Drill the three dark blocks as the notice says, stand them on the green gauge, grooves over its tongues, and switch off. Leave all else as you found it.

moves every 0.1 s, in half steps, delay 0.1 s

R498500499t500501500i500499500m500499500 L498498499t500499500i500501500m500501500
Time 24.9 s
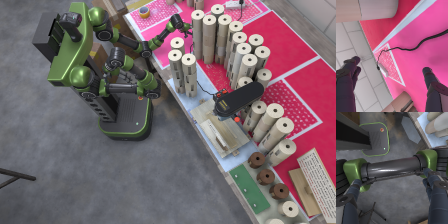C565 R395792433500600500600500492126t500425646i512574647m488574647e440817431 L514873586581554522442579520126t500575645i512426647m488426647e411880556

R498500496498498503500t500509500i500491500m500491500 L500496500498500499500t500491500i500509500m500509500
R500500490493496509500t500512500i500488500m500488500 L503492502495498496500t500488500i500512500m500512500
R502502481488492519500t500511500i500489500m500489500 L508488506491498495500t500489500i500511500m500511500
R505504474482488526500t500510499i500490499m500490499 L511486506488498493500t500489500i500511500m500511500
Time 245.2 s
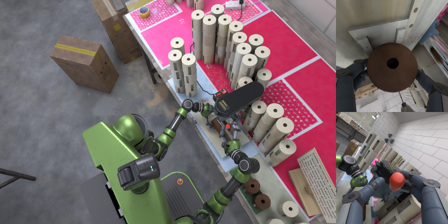C565 R544807362491500600572431506031t500476645i512524647m488524647e510839255 L539878395562561451578457545075t500546645i512454646m488455646e444842342

hold
hold
Ri500498500
hold
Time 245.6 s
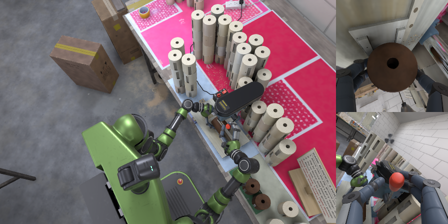C565 R543807362491500600572430506030t500476645i512523646m488523647e510840254 L539878395562561451578457545075t500546645i512454646m488455646e444842342

hold
hold
hold
hold
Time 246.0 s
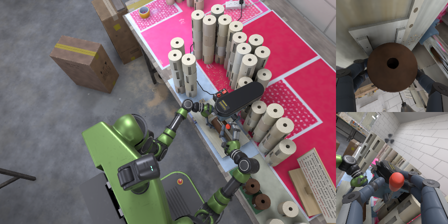C565 R543807362491500600572431506030t500476645i512523647m488523647e510840254 L539878395562561451578457545075t500546645i512454646m488455646e444842342

Ri500498499
hold
hold
hold
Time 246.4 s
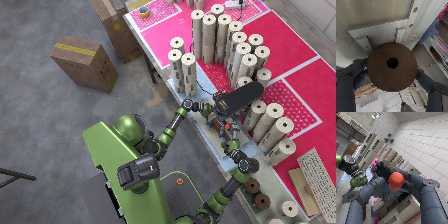C565 R543807362491500600572431506030t500476645i512523646m488523647e510840254 L539878395562561451578457545075t500546645i512454646m488455646e444842342

hold
hold
hold
hold
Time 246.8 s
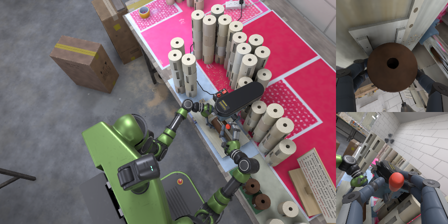C565 R543807362491500600572431506030t500476645i512523646m488523647e510840254 L539878395562561451578457545075t500546645i512454646m488455646e444842342

Ri500499500
hold
hold
hold
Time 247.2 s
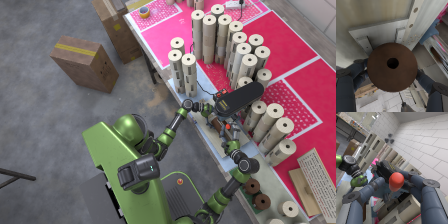C565 R543807362491500600572431506030t500476645i512523647m488523647e510840254 L539878395562561451578457545075t500546645i512454646m488455646e444842342

hold
Rm500499499
hold
hold
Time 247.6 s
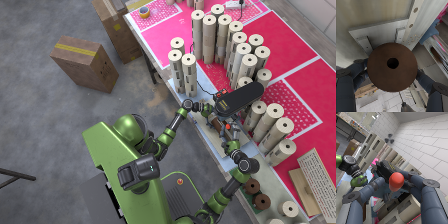C565 R543807362491500600572431506030t500476645i512523647m488523647e510840254 L539878395562561451578457545075t500546645i512454646m488455646e444842342

hold
hold
Rm500499500
hold
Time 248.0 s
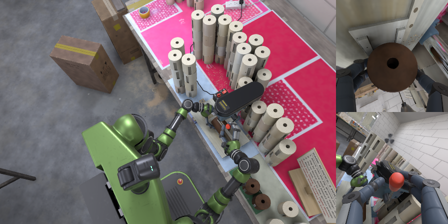C565 R543807362491500600572431506030t500476645i512523647m488523646e510840254 L539878395562561451578457545075t500546645i512454646m488455646e444842342

hold
R490510490501500493500
R481522485502500484500
R469540478504500472500m500499500
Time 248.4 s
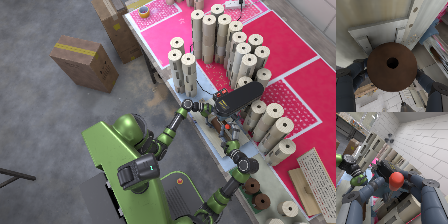C565 R543808362491500600570429506030t500476645i512523647m488523646e509840254 L539878395562561451578457545075t500546645i512454646m488455646e444842342

R463552476504500462500
R461564475503500457500
R463570476503500454500
R469572478503500457500
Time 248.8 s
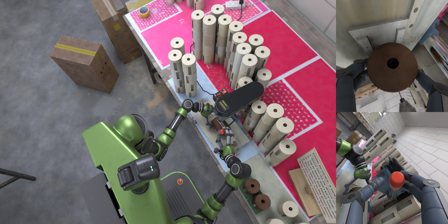C565 R537817358491500600553415504031t500476645i512523647m488524647e502842247 L539878395562561451578457545075t500546645i512454646m488455646e444842342

R475570483504500460500
R481562488503500464500
R487558490502500468500i500500499m500496500
R492554494502500471500i500501500m500495499
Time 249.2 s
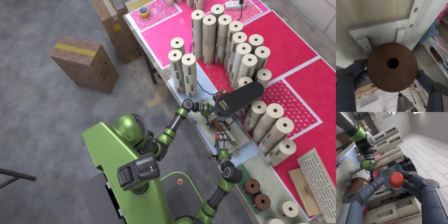C565 R533829356491500600531405502031t500476645i512522647m488526647e493843238 L539878395562561451578457545075t500546645i512454646m488455646e444842342

R495554493501500473500
R498556496501500473500i500498500m500490498
R501556498501500473500m500488497
R504558501501500473500i500496499m500487497
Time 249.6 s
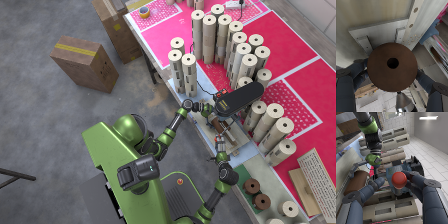C565 R532837355491499600514401501035t500476645i512526647m488530648e490843234 L539878395562561451578457545075t500546645i512454646m488455646e444842343

R506556502501500473500m500485496
R509552502501502476500i500496499m500484496
R507544501500502480500i500496499m500483495
R506530499m500482495
